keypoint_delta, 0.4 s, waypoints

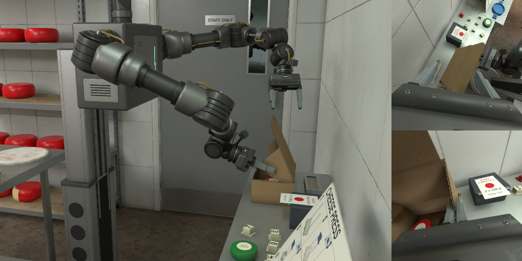R 263 443 1269, 91 33 -24, -26 0 -97, 2. L 333 245 1400, 1 84 -55, -100 1 0, 88. Base. Camera 571, 0 24 97, 100 0 0

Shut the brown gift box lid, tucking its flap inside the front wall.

R500501500499499495502499504 L539529469469501538462505483 B500500500
